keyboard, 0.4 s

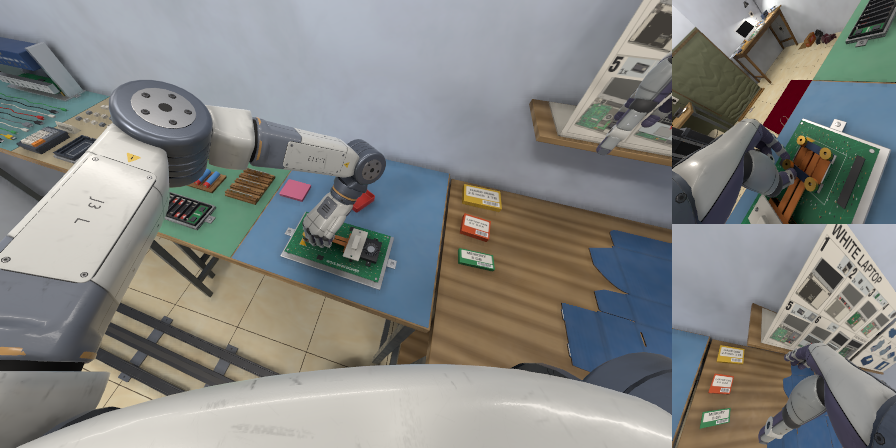R 416 209 325, 0 100 0, 73 0 68, 96, tips 15 -12 123, 21 106 124, 4 106 125, -13 107 122, -28 104 102. L -37 515 331, 0 100 0, 77 0 64, 5, tips 15 -31 124, 16 -58 125, 6 -44 69, -9 -40 61, -21 -39 55. Base. Head -5 54. Camera 576, 0 81 59, 100 0 0

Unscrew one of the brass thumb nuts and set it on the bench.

L> d1 x5 middle 0 0 -2 ring 0 -1 -1 little 0 -1 -2
